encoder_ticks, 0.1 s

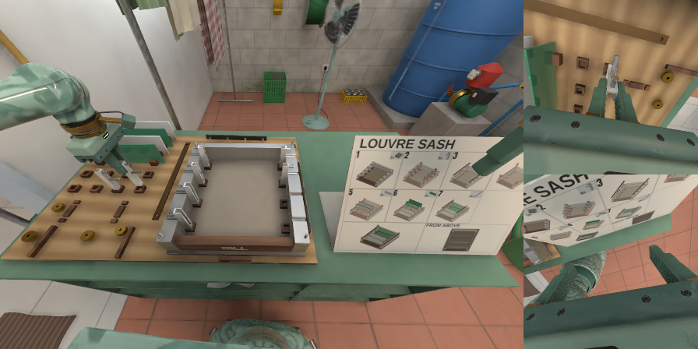R joints 158 73 -118 117 164 -134 93, 401 -363 1058, -1 -1 -100, -1 -100 1, 110. L joints 111 74 -98 103 125 -107 -22, 487 419 890, 1 1 -100, -100 -8 -1, 14. Torso joints 217. Base. Head 5 50. Camera 197 8 1245, 64 6 -77, 9 -100 0
3841,2877,710,3378,3912,526,3111,110,3309,2886,937,3222,3474,827,1802,14,217,0,0,2048,2110,2616

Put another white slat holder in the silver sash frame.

3841,2877,710,3378,3912,526,3111,110,3347,2838,940,3274,3527,783,1923,0,217,0,0,2048,2109,2616
